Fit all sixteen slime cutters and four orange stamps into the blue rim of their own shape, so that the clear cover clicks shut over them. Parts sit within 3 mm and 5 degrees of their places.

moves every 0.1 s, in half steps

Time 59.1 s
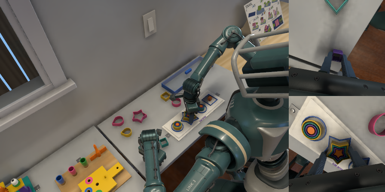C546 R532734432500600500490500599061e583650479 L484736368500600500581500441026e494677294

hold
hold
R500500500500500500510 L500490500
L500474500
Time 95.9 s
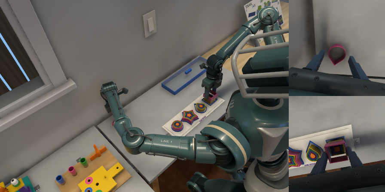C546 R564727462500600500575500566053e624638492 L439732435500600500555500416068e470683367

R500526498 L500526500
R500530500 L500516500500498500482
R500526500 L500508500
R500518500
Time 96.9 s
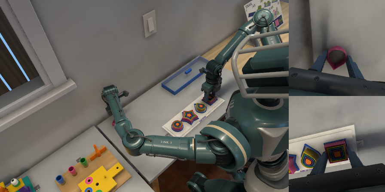C546 R564734462500600500575500566053e621640493 L439736435500600500556500417053e470685367

L500474500500502500500
R500496500 L506450501500508500500
R500492500 L516436502500516500500
R500476500 L552448507500526500500e497476490
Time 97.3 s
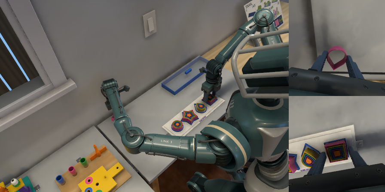C546 R564732462500600500575500566063e621640493 L442725435500600500548500412053e470682367

R498462504500496500500 L587472511500534500500e496488485
R491454525500478500500 L606488509500538500500
R482458550500456500467 L610498510500540498500
R473474571500440500500 L611500512498540498500
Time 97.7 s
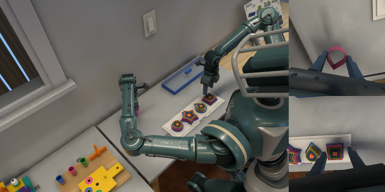C546 R561723469500600500558500581053e626639493 L465722438499600500521500402053e469681364

R469494583500432500500e505520511 L609502512498538498500e502500514
R467502588500430500500e496536516 L609502512500538498500e504498519
R465500588500428500500e491544521 L609500512500538498500e505500527
R465502588500428500500e486536516 L609498512500538498500e508500535
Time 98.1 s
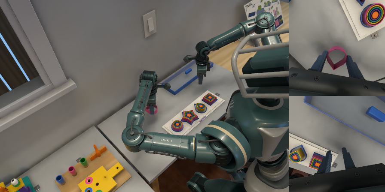C546 R554723489500600499509501600030e626647497 L489722440499600500491500400053e470681368

R466502590502428502500 L611500512500540498500e511500544
R467502588502430502500 L609500512500538498500
R465502588500430500500 L609500512500538498500
R467502583500434500500 L608500510500538498500
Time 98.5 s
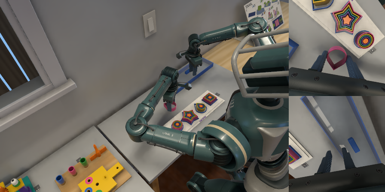C546 R546723508500600499458501591030e620654499 L513722443500600500463500407053e473681379

R471500573502440500500 L608500510500538500500
R479500552502456500500 L609500512500538500500
R488500533502474502500 L607500512500538498500
R494500515502488502500 L603504511500538498500e544496568
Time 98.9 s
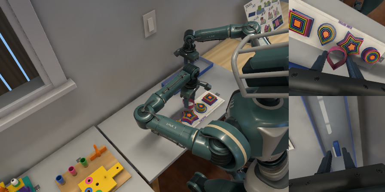C546 R542723518500600500434500575030e615659500 L536722446500600500437500422053e481681394

R498500504500496500500 L593508510500534500500e546496564
L568510507500524500500e537500545
L540510503500514498500
L518506502500506498500
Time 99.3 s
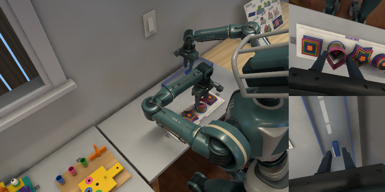C546 R542723518500600500434500575030e614659500 L549725447500600500426500433053e489681404

hold
hold
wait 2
R500510500 L500504500
R500520498 L500510500
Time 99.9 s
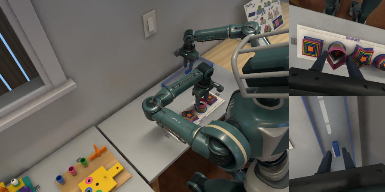C546 R542724518500600500434500575030e614659500 L550725447500600500425500433053e489681405

R500528498 L500516500
R500528500 L500522498
R500522500 L500528498
R502516500500500500479 L500530500
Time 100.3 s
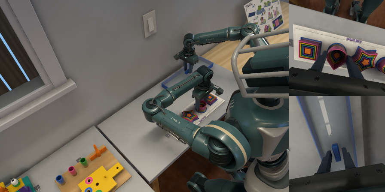C546 R542729518500600500434500575030e614662501 L550730447500600500425500433053e489684404

L500526500
R500502500 L500518500
L500508500
L500502500
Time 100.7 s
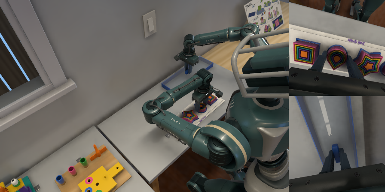C546 R542730518500600500434500575016e614662501 L550734447500600500425500433053e489686404

hold
hold
L500502500500500500510
L500500500
hold
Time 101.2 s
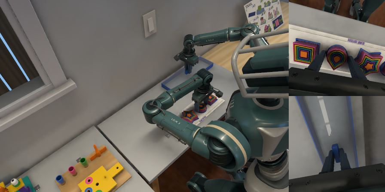C546 R542730518500600500434500575016e614662501 L550734447500600500425500433063e489686404

hold
L500498500
L500496500
L500484500
L500466500
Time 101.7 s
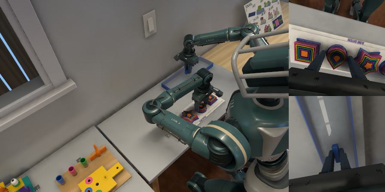C546 R542730518500600500434500575016e614662501 L550732447500600500426500433063e489685404

L493448495
L481432490
R500492500 L459442475
R500482500 L435470457
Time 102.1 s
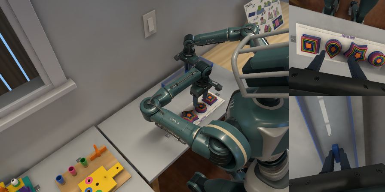C546 R542730518500600500434500575016e614662501 L545720444500600500425500433063e486679401

R498460498 L418490445
R499438492e503466490 L415498443e444486404
R498438466 L415500443e451474397
R497458425 L415500443e459486394
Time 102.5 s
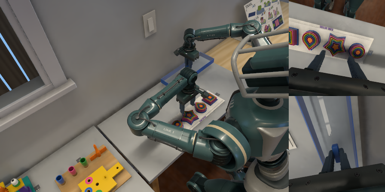C546 R542719515500600500434500575016e615656499 L527718432500600500425500433063e474677381

R497480399 L413502442500502500500
R498492391 L413500442
R498496389 L415498443
R498500389e485474488 L414500445
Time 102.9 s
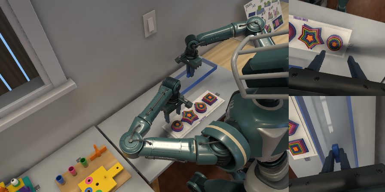C546 R541717494500600500434500575016e616651497 L510718421501600500425501434063e468678357

R496500389 L414502445
R496498389 L413502442
R496498389 L415500443
R498498389 L414498445500500502500
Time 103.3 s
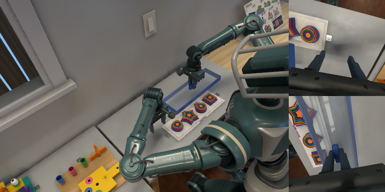C546 R541717467500600500434500575016e610646493 L489718406501600500425501434063e470680335

R498502393e456476468 L416500447
R497506397 L422500448
R498510417500500500500 L437500458
R499510445 L457500472
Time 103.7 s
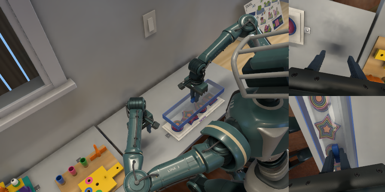C546 R541718445500600501434500575016e600641486 L473718395501600500425500434063e474680322

R498508469 L475500487
L491500495
hold
hold
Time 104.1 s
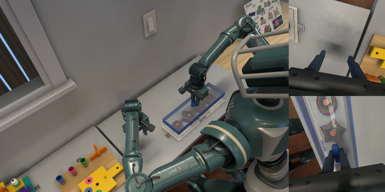C546 R541719441500600500434500575016e597641485 L469718393500600500425500434063e475680320

hold
hold
R502506500
R502514500
R500524500
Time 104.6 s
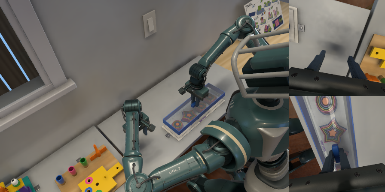C546 R541721441500600500434500575016e597642485 L469718393500600500425500434063e475680320

R500530500
R500532500
R500528500
R500520498
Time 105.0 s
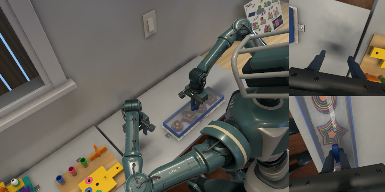C546 R541728441500600500434500575016e595645485 L469718393500600500425500434063e475680320

R500514500
R500512502
R502516502
R502520500
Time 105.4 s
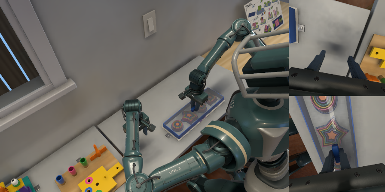C546 R541729441500600500434500575016e594646486 L469718393500600500425500434063e475680320

R502524500
hold
hold
R502514502
R502506502
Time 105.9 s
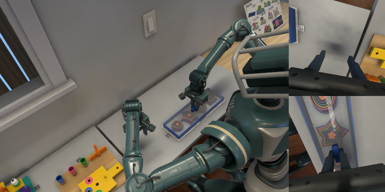C546 R541729441499600500434499575016e594646486 L470719393500600500425500434063e475680320

R500500500
R500496500
hold
hold
R500498500500500500500
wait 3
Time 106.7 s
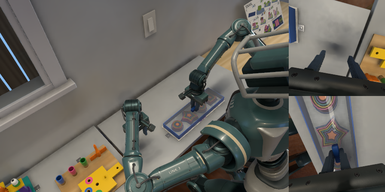C546 R541729441500600500434499575016e594646485 L469718393500600500425500434063e475680320

R500500500500500500520
hold
hold
hold
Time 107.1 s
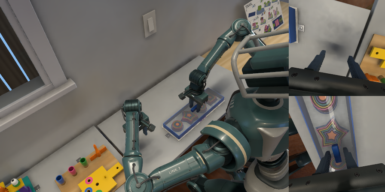C546 R541729441499600500434499575036e594646485 L469718393500600500425500434063e475680320

hold
hold
R500496500
R502486500
R502470500
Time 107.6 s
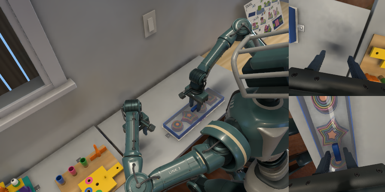C546 R541728441500600500434499575036e595645486 L469718393500600500425500434063e475680320

R502450502
R509434507
R528424518
R547426528
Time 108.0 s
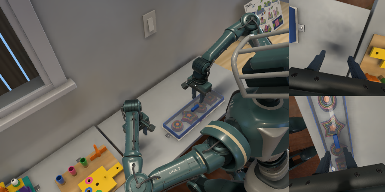C546 R545712444499600500434499575036e602640486 L469718393500600500425500434063e475680320

R556438535
R552454535
R539470525e553492509
R522484515
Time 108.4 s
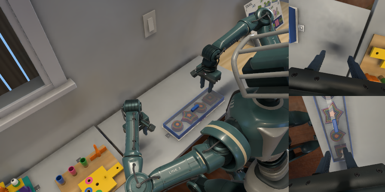C546 R555703450499600500434499575036e618637490 L469718393500600500425500434063e475680320

R509494505
hold
R500500500
hold
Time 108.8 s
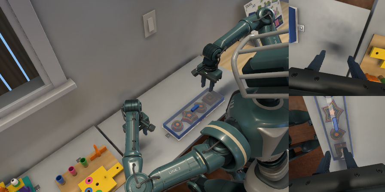C546 R556703450500600500434499575036e619637490 L469718393500600500425500434063e475680320

hold
hold
hold
hold
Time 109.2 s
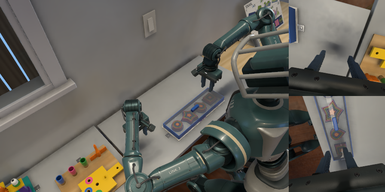C546 R556703451500600500434499575036e619637490 L469718393500600500425500434063e475680320

done
